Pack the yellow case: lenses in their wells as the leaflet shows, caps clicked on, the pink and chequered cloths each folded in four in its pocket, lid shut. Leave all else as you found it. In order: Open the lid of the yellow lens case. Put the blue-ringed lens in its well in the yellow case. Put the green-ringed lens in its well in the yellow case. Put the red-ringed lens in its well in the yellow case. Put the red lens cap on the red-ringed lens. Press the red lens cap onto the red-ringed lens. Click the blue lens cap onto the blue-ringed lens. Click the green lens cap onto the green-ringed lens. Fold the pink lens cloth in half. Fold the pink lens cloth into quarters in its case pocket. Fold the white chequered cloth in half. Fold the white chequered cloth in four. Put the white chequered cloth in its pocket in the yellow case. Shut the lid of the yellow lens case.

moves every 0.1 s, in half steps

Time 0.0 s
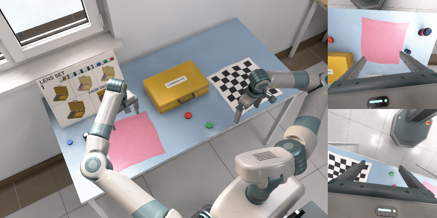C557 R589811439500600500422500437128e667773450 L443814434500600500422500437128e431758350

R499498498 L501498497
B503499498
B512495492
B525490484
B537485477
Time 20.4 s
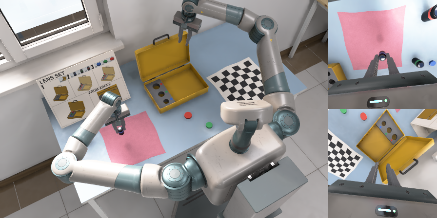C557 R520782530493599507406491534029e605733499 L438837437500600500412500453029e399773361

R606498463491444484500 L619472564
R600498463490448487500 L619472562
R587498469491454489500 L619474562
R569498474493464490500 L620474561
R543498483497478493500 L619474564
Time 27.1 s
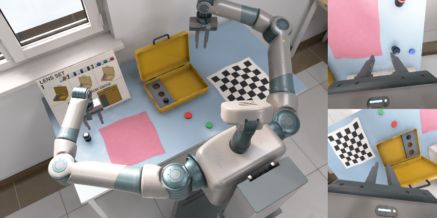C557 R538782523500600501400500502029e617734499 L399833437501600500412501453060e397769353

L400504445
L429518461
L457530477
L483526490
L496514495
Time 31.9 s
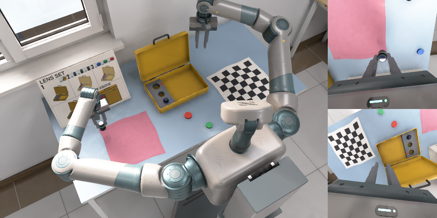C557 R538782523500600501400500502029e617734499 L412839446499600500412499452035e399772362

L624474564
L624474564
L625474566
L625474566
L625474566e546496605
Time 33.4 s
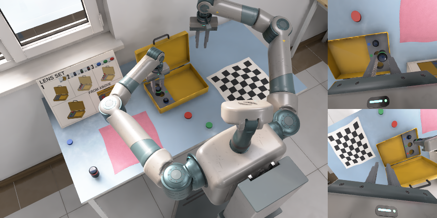C557 R538782524500600501400500502029e617734499 L482834495500600499412499452035e436771421

L530544544
L510532518
L502516504502502499500
L499502498
hold
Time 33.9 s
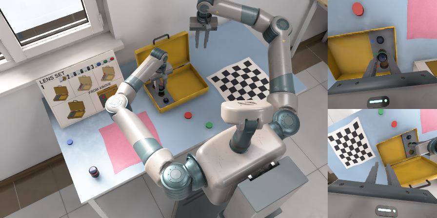C557 R538782523500600501400500502029e617734499 L485839499500600500412500453035e442774425

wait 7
L498496496
hold
hold
L498498496
hold
hold
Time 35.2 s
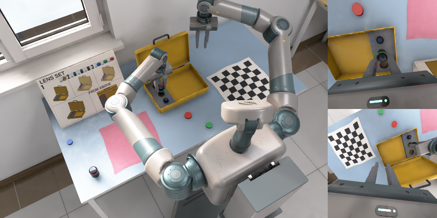C557 R538782523500600501400500502029e617734499 L484839499500600500412500453035e442774425

L499506498
L499514498
L499520498
L499522498e505508502
L499524498
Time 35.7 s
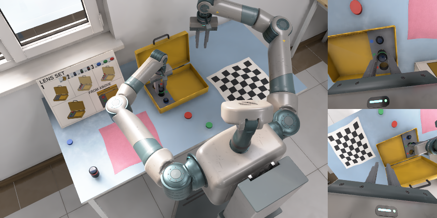C557 R538782523500600501400500502029e617734499 L484843499500600500412500453035e442776425

L501526497
L498532496
L498528496
L498520496
hold
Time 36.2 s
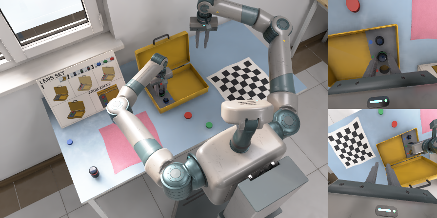C557 R538782523500600501400500502029e617734499 L485849499500600500412500453035e443779424

hold
hold
L499498498500500500531
L499494498
L498480496
L496462491
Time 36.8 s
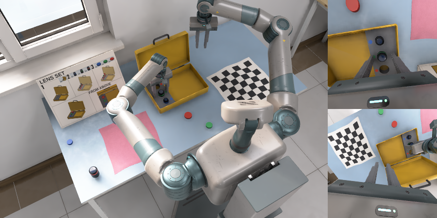C557 R538782523500600501400500502029e617734499 L484848499500600500412500453066e442779424

L479452468
L458452440
L437464410e417484434
L426476395
L420486386
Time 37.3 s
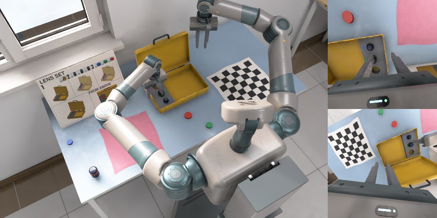C557 R538782523500600501400500502029e617734499 L475840486500600501412500453066e429775414

L418490383
L418490383
L420488382
L420490382e430490389
L420490382
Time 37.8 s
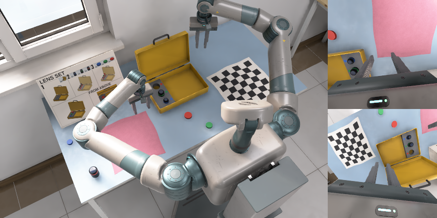C557 R538782523500600501400500502029e617734499 L458838462500600501412500453066e411774390

L419490385
L419490385
L421490384
L421490384
L421490384
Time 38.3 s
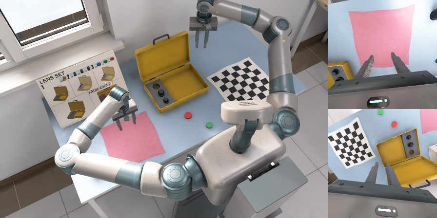C557 R538782523500600501400500502029e617734499 L440836437500600501412501453066e399772362

L419490385
L422490386e486480362
L422488386
L422488386
L422490386
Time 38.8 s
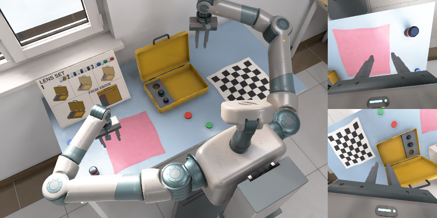C557 R538782523500600501400500502029e617734499 L423834412500600500412500453066e397768331

L422490386
L422488386
L423490389
L430496400
L450512426
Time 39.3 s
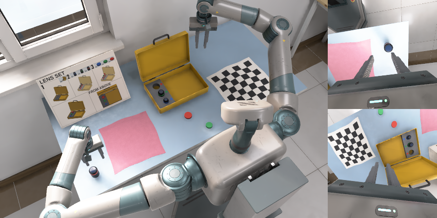C557 R538782523500600501400500502029e617734499 L406832388501600500412501453066e402764303

L469526454
L489526479
hold
hold
hold
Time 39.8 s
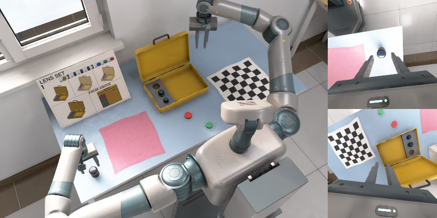C557 R538782523500600501400500502029e617734499 L402837382500600500412500453066e404763297

hold
hold
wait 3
L505498502
hold
hold
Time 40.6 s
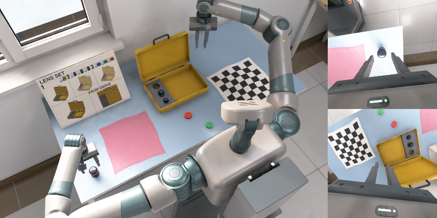C557 R538782523500600501400500502029e617734499 L402837382500600500412500453066e404763297

hold
L505516502
L507536506
L507548506
L505548502
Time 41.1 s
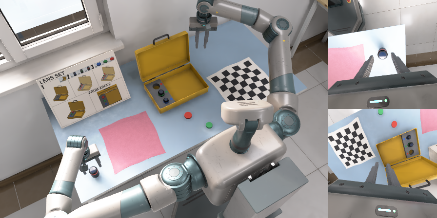C557 R538782523500600501400500502029e617734499 L403843383500600500412500453066e404764299

L503540501
L504536498
L502522499
hold
hold
